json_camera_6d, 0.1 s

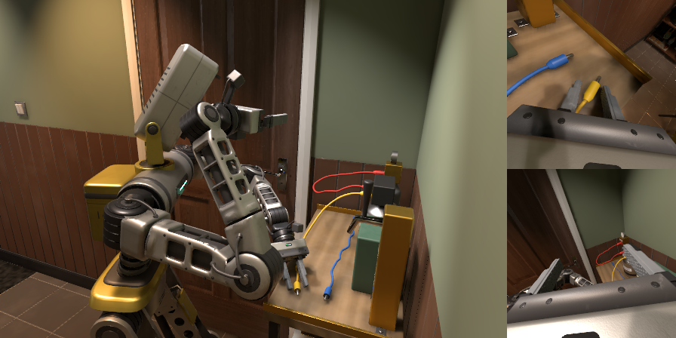R 18 -128 795, 56 -20 80, 82 23 -52, 110. L 122 321 937, 22 82 -53, -96 9 -27, 36. Base. Camera 621, 0 -95 -32
{"right": {"position": [0.018, -0.128, 0.795], "rotation": [0.079, -0.954, -0.289, 0.823, 0.226, -0.521], "gripper": 0.110}, "left": {"position": [0.122, 0.321, 0.937], "rotation": [0.179, -0.567, -0.804, -0.958, 0.086, -0.274], "gripper": 0.036}, "base": [0.000, 0.000, 0.000]}

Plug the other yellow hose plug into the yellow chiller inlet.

{"right": {"position": [0.018, -0.128, 0.795], "rotation": [0.080, -0.954, -0.289, 0.823, 0.226, -0.521], "gripper": 0.110}, "left": {"position": [0.122, 0.321, 0.937], "rotation": [0.179, -0.567, -0.804, -0.958, 0.086, -0.274], "gripper": 0.000}, "base": [0.000, 0.000, 0.000]}
